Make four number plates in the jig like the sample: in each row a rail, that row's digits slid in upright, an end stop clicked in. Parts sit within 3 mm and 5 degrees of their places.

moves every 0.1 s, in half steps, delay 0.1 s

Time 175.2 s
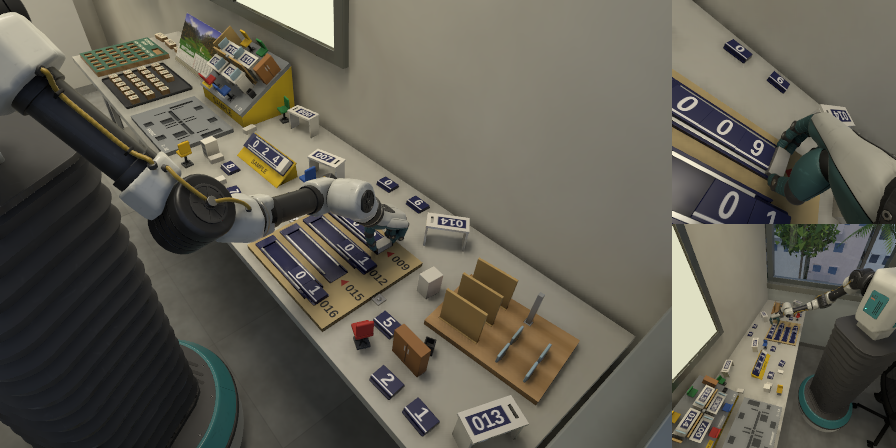C543 R525680430500600502580499560035t516522624i523572625m505572624r490543556l478542551e446602369

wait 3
Rt504545481i499477493m500479491
Rt501523494i499489498m500489497
Rt500499500i499500500m499500500
Rt500498500i499502500m499502500
Rt500496500i500504500m500504500
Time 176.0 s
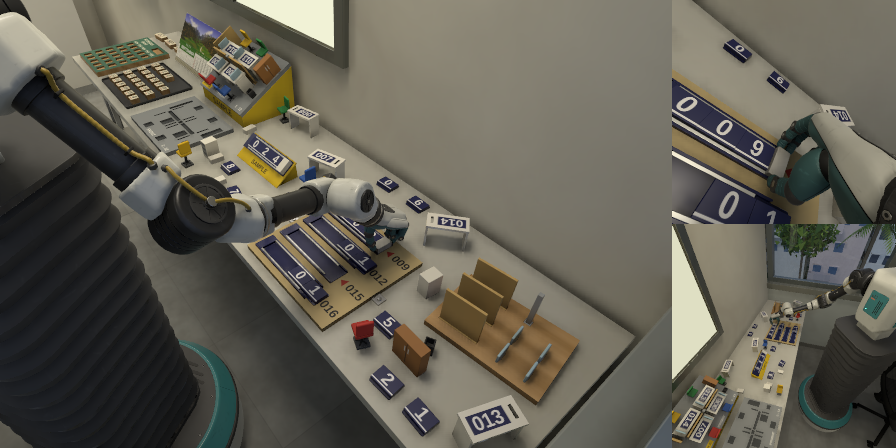C543 R525680430500600502580499560039t516519624i523573625m505573625r490543556l478542551e446602369

Rt500488500i500512500m500512500r500499502l500499501
Ri501511500m501512500r500499504l501497503
Rt500494500i501504500m501505500r500497505l500498505
Rt499500500i501499500r500499506l500499503
R498486501499502498500t500502500l500500502
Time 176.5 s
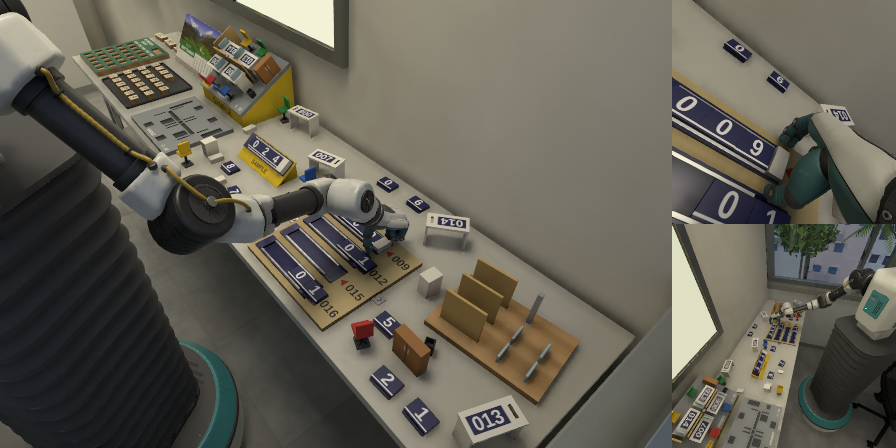C543 R525680430500600502580499560060t515509624i523584625m506584625r490540561l478539555e446602369

R502470499499506498500r500501503l501500502
R502458496500510500500t500501500r500500502
R502452496500510500500l500500502
R503456498498510501500r500499501l500500502
R507466495498508501500
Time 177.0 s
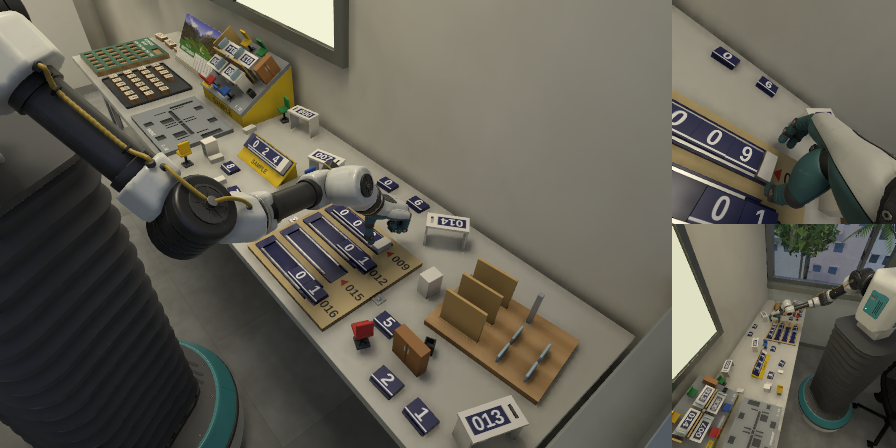C543 R526671430501600501584498555058t515510624i524583625m506583625r490540565l479539558e448599364

R507478495500506500500
R503490498
hold
hold
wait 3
B498497504
